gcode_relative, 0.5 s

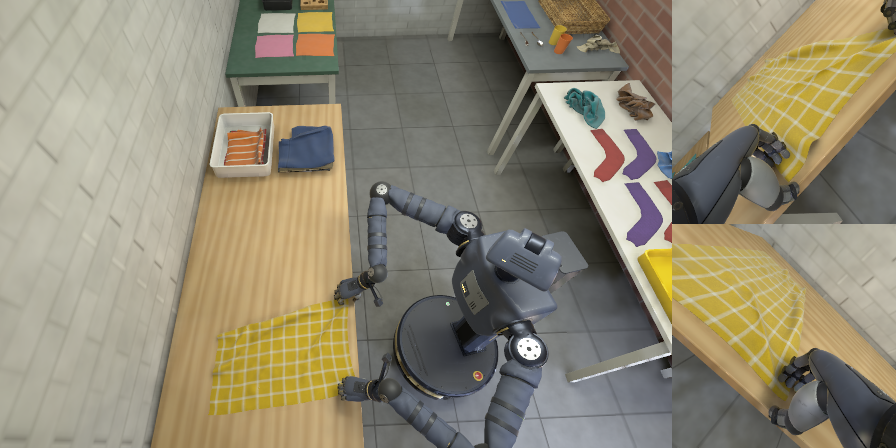R 520 -153 15, 2 0 -100, 100 -5 2, 35, tips 15 22 125, 22 72 126, 4 72 126, -13 72 122, -28 74 110. L 582 166 15, 2 -1 -100, -91 42 -2, 35, tips 15 -22 125, 21 -72 125, 4 -72 125, -13 -72 122, -27 -74 110. Base. Camera 679 336 1423, -12 -52 -85, -97 23 -1

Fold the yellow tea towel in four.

T1 G91 G1 X-14.7 Y1.7 Z-5.9 A-0.8 B-12.8 C-0.8 S33.9
T1 M100 (index) -1.0 -0.4 -0.2
T1 M100 (middle) -0.8 -1.1 0.6
T2 G91 G1 X-12.1 Y1.1 Z-4.6 A-5.4 B-11.8 C3.8 S34.7
